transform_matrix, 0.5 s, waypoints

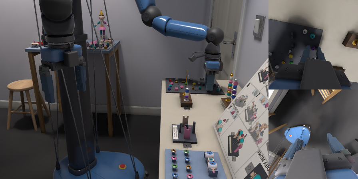R 373 -410 167, 0 0 -100, 0 -100 0, 94. L 541 225 32, -1 0 -100, 51 -86 0, 26. Base. Camera 887 -777 403, -57 74 -36, 80 61 -1
right matrix: 1.000 0.000 0.000 0.373 0.000 -1.000 0.000 -0.410 0.000 0.000 -1.000 0.167; gripper: 0.094
left matrix: 0.860 0.510 -0.006 0.541 0.510 -0.860 0.001 0.225 -0.005 -0.004 -1.000 0.032; gripper: 0.026
base: 0.000 0.000 0.000

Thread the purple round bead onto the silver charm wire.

right matrix: 1.000 0.000 0.000 0.373 0.000 -1.000 0.000 -0.410 0.000 0.000 -1.000 0.168
left matrix: 0.860 0.510 -0.005 0.541 0.510 -0.860 0.001 0.224 -0.004 -0.003 -1.000 0.020
